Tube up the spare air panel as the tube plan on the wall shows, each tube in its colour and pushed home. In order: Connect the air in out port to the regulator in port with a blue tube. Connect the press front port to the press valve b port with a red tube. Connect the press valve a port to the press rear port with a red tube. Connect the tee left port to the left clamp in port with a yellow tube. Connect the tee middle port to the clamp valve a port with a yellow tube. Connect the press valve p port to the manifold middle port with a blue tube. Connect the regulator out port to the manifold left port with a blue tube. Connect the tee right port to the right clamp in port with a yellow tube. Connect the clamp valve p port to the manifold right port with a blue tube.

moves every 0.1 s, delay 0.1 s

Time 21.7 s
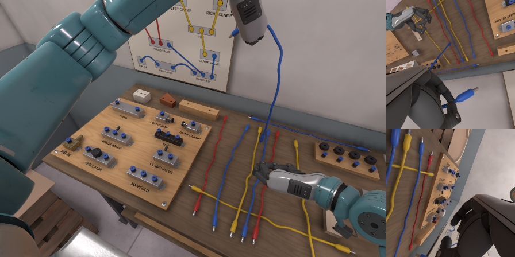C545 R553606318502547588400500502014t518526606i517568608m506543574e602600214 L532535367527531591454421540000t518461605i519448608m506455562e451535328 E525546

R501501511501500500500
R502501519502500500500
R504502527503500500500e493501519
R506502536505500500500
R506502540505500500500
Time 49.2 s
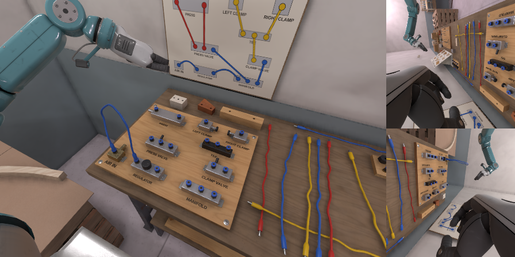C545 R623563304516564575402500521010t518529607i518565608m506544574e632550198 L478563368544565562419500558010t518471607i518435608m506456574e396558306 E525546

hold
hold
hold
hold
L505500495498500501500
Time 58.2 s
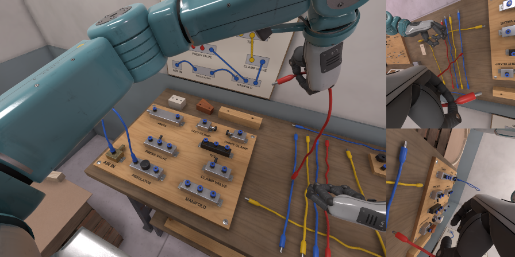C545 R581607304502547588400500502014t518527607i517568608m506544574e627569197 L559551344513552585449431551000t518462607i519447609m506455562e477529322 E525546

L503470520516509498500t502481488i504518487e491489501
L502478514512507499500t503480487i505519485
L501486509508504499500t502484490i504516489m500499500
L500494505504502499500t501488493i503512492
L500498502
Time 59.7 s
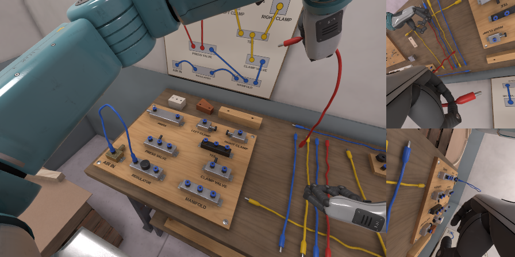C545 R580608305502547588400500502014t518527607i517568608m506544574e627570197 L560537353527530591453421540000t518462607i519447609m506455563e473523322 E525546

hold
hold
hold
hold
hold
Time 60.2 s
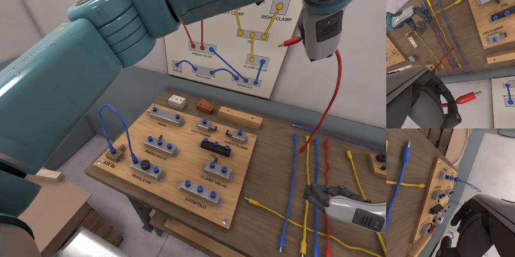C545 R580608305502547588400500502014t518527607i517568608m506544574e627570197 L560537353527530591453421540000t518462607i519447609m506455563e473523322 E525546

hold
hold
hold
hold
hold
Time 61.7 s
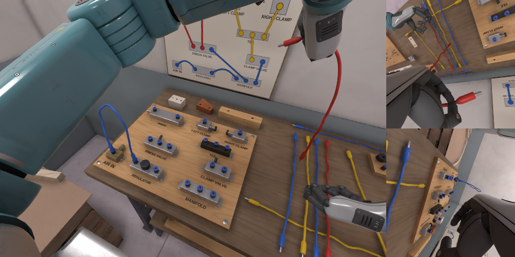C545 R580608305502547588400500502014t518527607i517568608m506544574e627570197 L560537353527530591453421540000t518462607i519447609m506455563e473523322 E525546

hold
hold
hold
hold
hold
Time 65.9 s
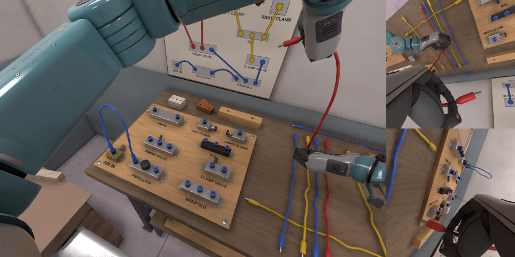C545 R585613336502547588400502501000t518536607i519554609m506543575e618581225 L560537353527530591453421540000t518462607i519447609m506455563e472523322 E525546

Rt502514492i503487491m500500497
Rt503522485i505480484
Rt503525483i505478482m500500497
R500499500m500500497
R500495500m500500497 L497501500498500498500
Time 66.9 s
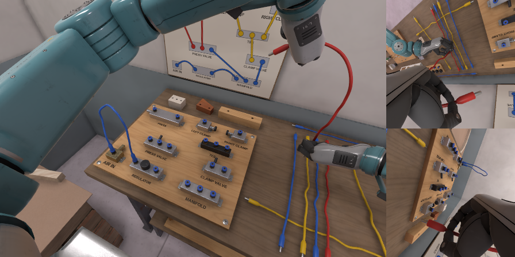C545 R585599336504547588400501504000t518537607i519553608m507544566e621575225 L552541351533538586442436550000t518462607i519447609m506455563e459531327 E525546

R495442498500503500500e513470502 L463521496482500479500
R492443496501502500500m500501498e510473503 L464524496481501478500t502484490i504516489
R486449493501502501500 L467527497482501479500t502482488i504518487
R481455491500503501500m500501499 L472528498484500481500t503480487i505519485
R478464490500503501500 L479526498486500484500t503478485i505521483
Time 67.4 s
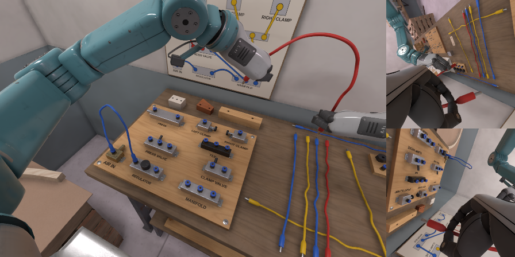C545 R581574333508547588400501508000t518538607i519553608m507545563e626564226 L536553349548547574427476563000t518462607i519447609m506455563e434548327 E525546

R479473490 L484523499488501487500t504476482i506523480
R484483492500501501500 L490516500492501491500
R489490495 L494510500495500494500t503479486i505520484m500499499
R494496497 L498505500t502483489i504517488m500499498
Lt501487492i503514491
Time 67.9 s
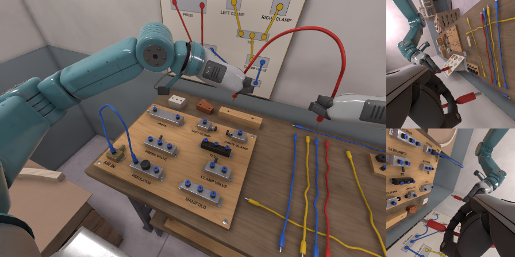C545 R572563329510547588401500511000t518538607i519553608m507545563e627559228 L530562348558548566424500566000t518462607i519447609m506455562e420560320 E525546

Lt501488493i503512492
Lm500500501
hold
hold
hold
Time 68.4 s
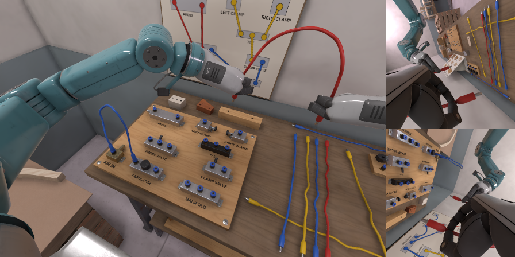C545 R572563329510547588401500511000t518538607i519553608m507545563e627559228 L530562348558548566425500566000t518462607i519447609m506454562e419560320 E525546

hold
hold
hold
B500502503
B502513515
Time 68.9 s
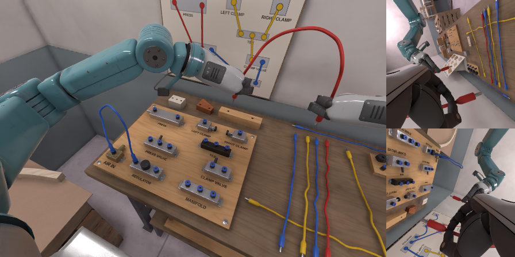C545 R572563329510547588401500511000t518538607i519553608m507545563e627559228 L530562348557548566425500566000t518462607i519447609m506454562e419560320 E525546

B503528533
B504542549
B504550558
L498500500 B504552559
B504546553
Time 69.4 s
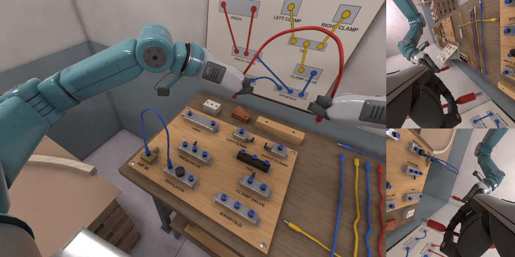C545 R572563329510547588401500511000t518538607i519553608m507545563e627559228 L530563348557548566424500566000t518462607i519447609m506454562e419560320 E525546

R501499499 B503534540
B502519523
hold
hold
hold
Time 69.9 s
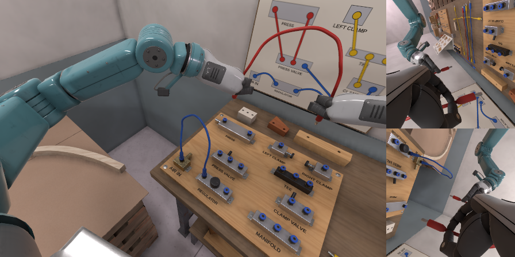C545 R572563329510547588401500511000t518538607i519553608m507545563e627559228 L530562348558548566425500566000t518462607i519447609m506454562e419560320 E525546

hold
hold
hold
hold
hold
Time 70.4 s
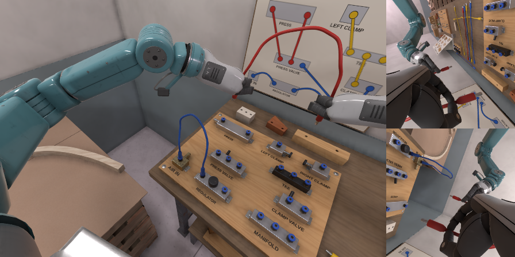C545 R572563329510547588401500511000t518538607i519553608m507545563e627559228 L530562348558548566425500566000t518462607i519447609m506454562e419560320 E525546

hold
hold
hold
hold
hold
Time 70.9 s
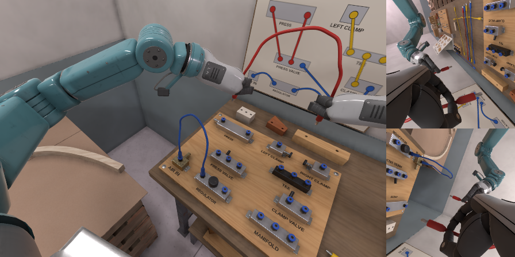C545 R572563329510547588401500511000t518538607i519553608m507545563e627559228 L530562348557548566425500566000t518462607i519447609m506454562e419560320 E525546

hold
hold
hold
hold
hold
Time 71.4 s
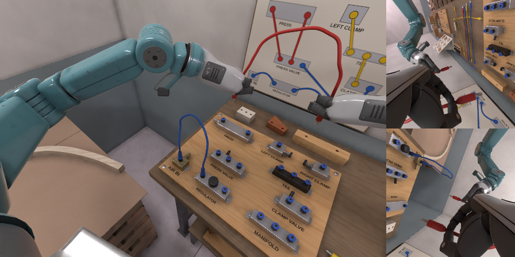C545 R572563329510547588401500511000t518538607i519553608m507545563e627559228 L530562348557548566425500566000t518462607i519447609m506454562e419560320 E525546

hold
hold
hold
hold
hold
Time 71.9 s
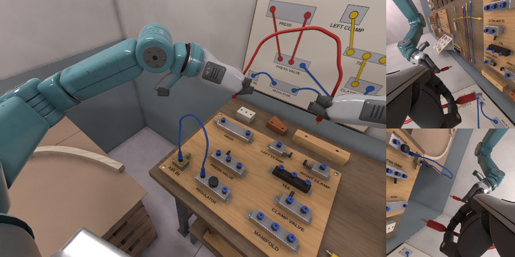C545 R572563329510547588401500511000t518538607i519553608m507545563e627559228 L530562348557548566425500566000t518462607i519447609m506454562e419560320 E525546

hold
hold
Ri505478482
hold
R499501501 L500500502
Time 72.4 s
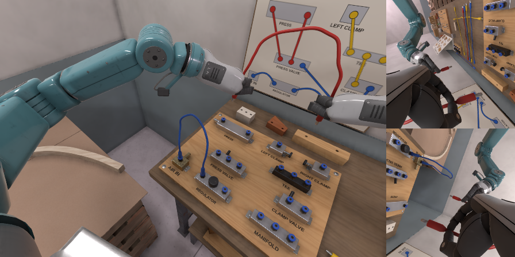C545 R572563329510547588401500511000t518538607i519553608m507545563e627559228 L530562348557548566425500566000t518462607i519447609m506454562e419560320 E525546

R498505503500498500500 L500501509500498499500
R495511506500496500500 L499502519499496498500
R492520511500494500500 L499504534499493497500
R488528516499492500500 L499506547498490496500
R484536521499489501500 L498509555498488495500t501487492i503513491
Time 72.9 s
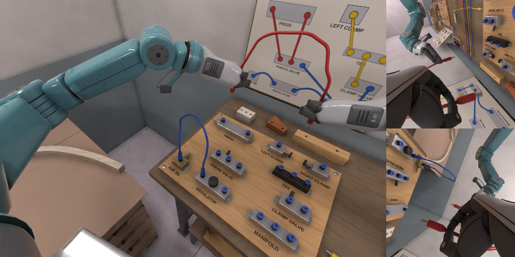C545 R568570334502547588400500503000t518538607i519553608m507545563e624563232 L529564361553547571419504558000t518462607i519447609m506454562e421562321 E525546

R482541523499487501500 L498514555498487495500t502485490i504515489
R481543524500486501500 L499524547499488495500t502482489i504517487
R481542524500486500500 L501536535499490496500t503480487i505519485
R482543525500486500500 L503550522499492497500t503478485i505521483
R482541524500487500500 L504560515499495498500t504476483i506523481
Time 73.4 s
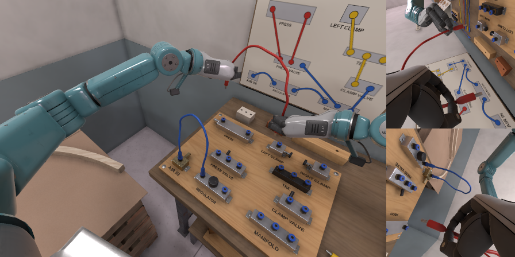C545 R557593346480548585402498478000t518538607i519553608m507545563e611575245 L529579383542546578410512542000t518462607i519447609m506454562e427569320 E525546

R484536521500489500500 L505564512t504476482
R488529517500491499500 L505562512501499500500t503478485i505521483
R492520512500494499500 L506557513t503480487i505519485
R495512507499497500500 L506547513t503478485i505521483
L505533511t504476483i506523481
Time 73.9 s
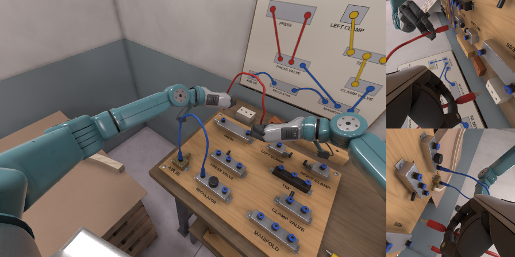C545 R551606353467549581407497464000t518538607i519553608m507545563e598579255 L531609390541545579409513540000t518462607i519447609m506454562e438582315 E525546

R500501501500500500500 L503520508
L502509504t503478485i505521483
Lt502482488i504518487
L500499500t501485491i503514490m500500499
Lt501488493i503512492
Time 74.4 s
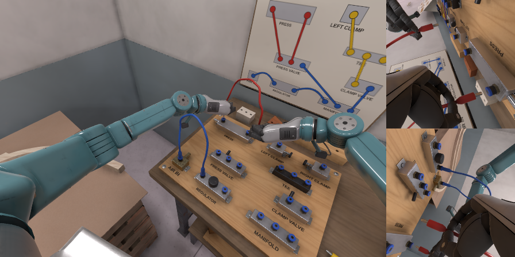C545 R551606354467549581407497464000t518538607i519553608m507545563e597579256 L532615392541545579409513540000t518462607i519447609m506454562e442585314 E525546

Lm500501500
Lm500500501
hold
Lm500500501
hold
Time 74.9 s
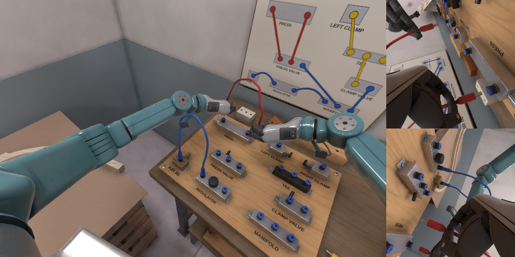C545 R551606354467549581407497464000t518538607i519553608m507545563e597579256 L532615392541545579409513540000t518462607i519447609m506455562e442585314 E525546

hold
hold
hold
hold
hold
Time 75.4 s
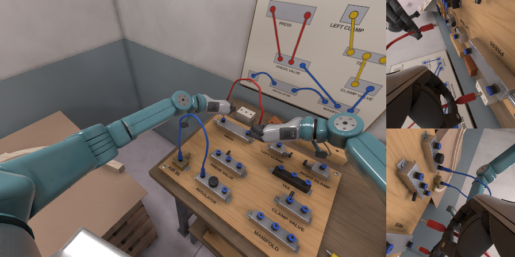C545 R551606354467549581407497464000t518538607i519553608m507545563e597579256 L532615392541545579409513540000t518462607i519447609m506455562e442585314 E525546

L500502500
L500503500
L501505501
L501507501
L501507500
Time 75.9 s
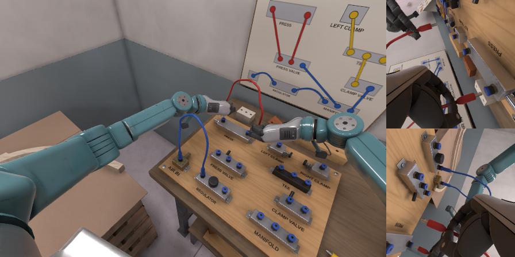C545 R551606354467549581407497464000t518538607i519553608m507545563e597579256 L532616392541545579409513540000t518462607i519447609m506455562e443585313 E525546

L501506500
L500505500
L500504500
hold
hold
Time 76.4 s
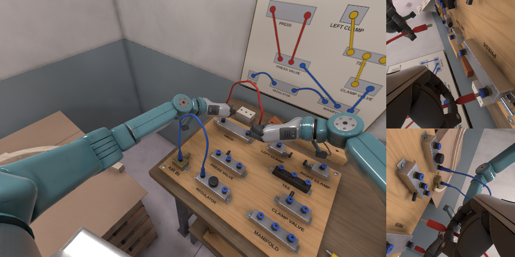C545 R551606354467549581407497464000t518538607i519553608m507545563e597579256 L533618392541545579409513540000t518462607i519447609m506455562e445587313 E525546

Lt501486492i503514491
Lt502484490i504516489
Lt502481488i504518486
Lt503479486i505519484
L500502500t503477484i505521482
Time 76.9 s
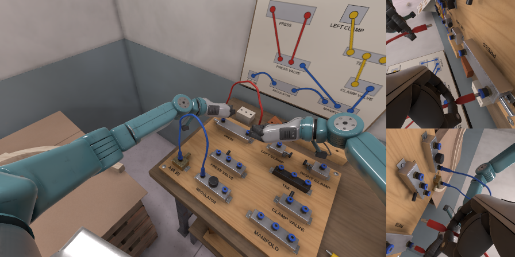C545 R551606354467549581407497464000t518538607i519553608m507545563e597579256 L533619392541545579409513540000t518462607i519447609m506455562e445587313 E525546

L499505499t504476482i506523480
L499509499
L499509499501500500500
L500509499
L499511499
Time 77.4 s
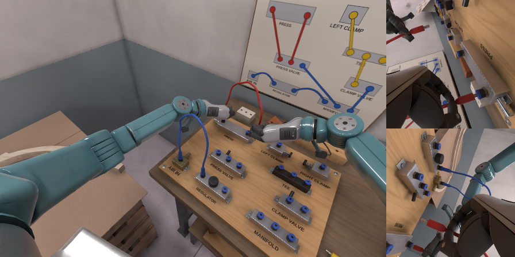C545 R551606354467549581407498464000t518538607i519553608m507545563e597579256 L532620392541544580409513540000t518462607i519447609m506455562e446588312 E525546

L498516499
L497521498
L498525498
L498524498
Lt504476483
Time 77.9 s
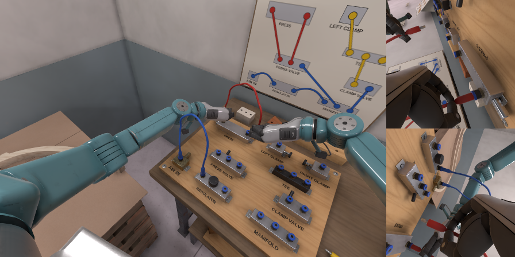C544 R551606354467549581407498464000t518538607i519553608m507545563e597579257 L532622393542542580409513540000t518461606i519447609m506455562e448590311 E525546

L497521498
hold
hold
L499510499499500501500
L500501500500500500500e494498502
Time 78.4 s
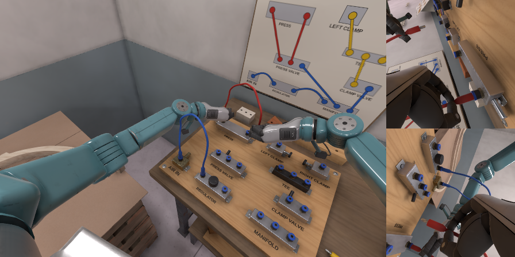C544 R551606354467549581407498464000t518538607i519553608m507545563e597579257 L532622393542543580409513540000t517461606i519447609m506455562e448590311 E525546

L500498500e494498502
L500497500
hold
L500498500t503477484i505522482
Lt503481487i505519485m500500499
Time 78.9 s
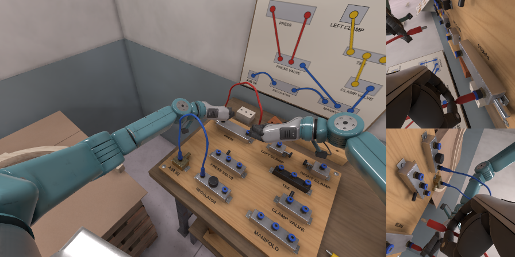C545 R551606354467549581407497464000t518538607i519553608m507545563e597579256 L532621392542543580409513540000t518462607i519447609m506455562e446589311 E525546

Lt502485490i503516489m500499498
Lt502485491i503515489m500499499
Lt502483489i504517487
Lt503482488i504518486m500501501
Lt503480486i505520484
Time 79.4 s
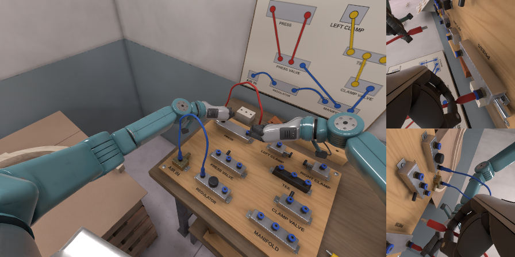C545 R551606354467549581407497464000t518538607i519553608m507545563e597579256 L532621392542543580409513540000t518462607i519447609m506454561e445589311 E525546

Lt503478484i505521482
Lt504477483i506522481m500500501
Lt503481487i504517486m500500502
Lt501495495i501503494m500501507
Lt500506500i499491498m500503508
Lt500510501i499488499m500501508
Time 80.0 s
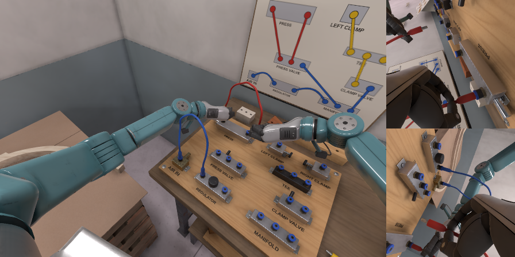C545 R551606354467549581407497464000t518538607i519553608m507545563e597579256 L532621392542543580409513540000t518462606i519446608m506456566e446589311 E525546

Lt500511502i499488500m500500505
Lt500506500i499494501m500499504
Lt500501499i500499500
hold
L497499495t500499500i500501500
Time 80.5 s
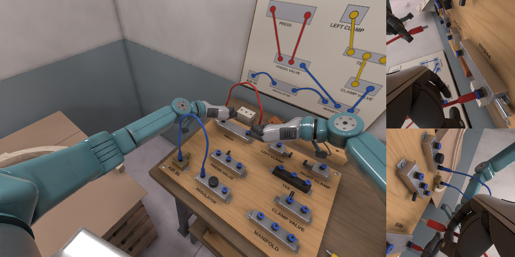C545 R551606354467549581407497464000t518538607i519553608m507545563e597579256 L532621392542542580409513540011t518471606i518434607m506457574e445589311 E525546

L494496490
L488489484499500500500
L482481480499501501500
R496500499 L475471479499502502500
R491501499 L469463481498503502500
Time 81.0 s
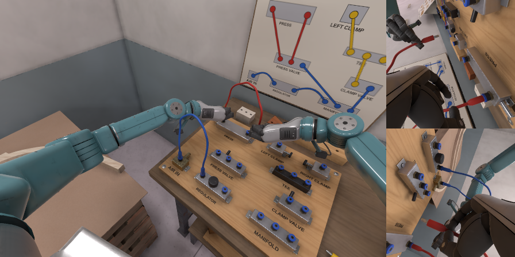C545 R551606354467549581407497464000t518538607i519553608m507545563e597579256 L526615385542544580409513540010t518471606i518435608m506457574e434586311 E525546

R481502497501500500500 L466457485497504503500e454465505
R470502496e496505499 L465455488496505505500e460464503
R461504495502500501500e493507500 L463453491496505506500
R456507494502499502500e488509501 L462454491496505506500
R458512494502499501500 L461456491496505506500
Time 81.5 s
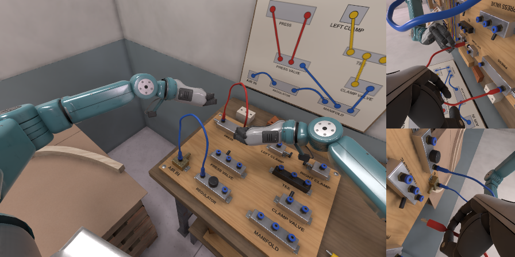C545 R536608352467547582407497464000t518538607i519553608m507545563e595581256 L508593377543551574412508546010t518471606i518435608m506457574e411569313 E525546

R464516495501500501500 L459457490496506506500
R474516497 L458459490496506506500
R483513498 L457460490497506505500
R492508499501500500500 L460463490497505505500
L465467491497505505500
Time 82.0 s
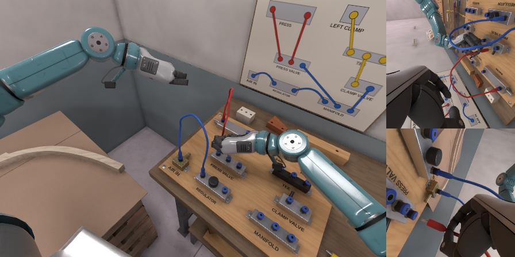C545 R522615350466545582407497463000t518538607i519553608m507545563e588586256 L487572371544560567416502553010t518471606i518435608m506457574e397555307 E525546

L474475494497504503500
L483484497498502502500
L491492499
hold
L500499500500501500500
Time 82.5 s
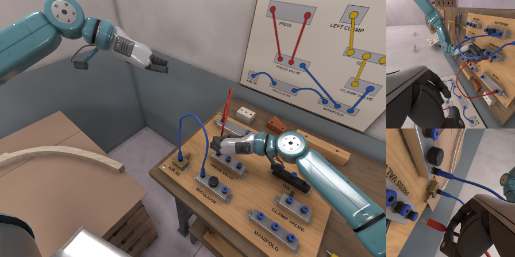C545 R522615350466545583407497463000t518538607i519553608m507545563e588587256 L477563368544565563418500557010t518471606i518435608m506457574e392549304 E525546

hold
hold
R500502500
R500505500
R500507500
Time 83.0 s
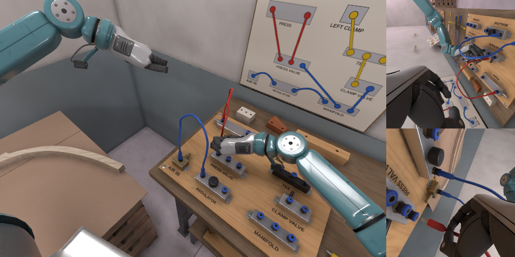C545 R522616350466545583407497463000t518538607i519553608m507545563e588587256 L477563368544565562418500558010t518471606i518435608m506457574e392549304 E525546

R501507501
R501506501
R500505500
hold
hold
